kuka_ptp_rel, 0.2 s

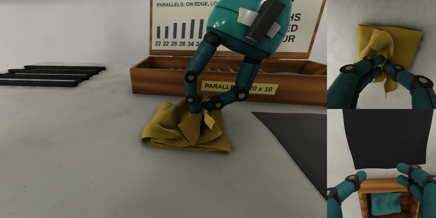R joints 117 93 -90 116 109 -84 -44, 423 -313 154, 0 3 -100, 0 100 3, 51, tips 0 -34 145, 12 34 147, -12 34 146. L joints 130 20 -106 92 -67 80 -1, 396 -19 52, 0 36 -93, 1 -93 -36, 0, tips 0 13 145, 12 -3 147, -12 -5 147. Torso joints 440. Base. Head 8 30. Camera 194 13 154, 86 12 -50, 14 -99 0

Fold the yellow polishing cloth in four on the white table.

R: GRIP(51.5)
L: PTP_REL {A1 -0.34, A2 -1.10, A3 -0.29, A4 -1.11, A5 -0.12, A6 0.32, A7 0.00}
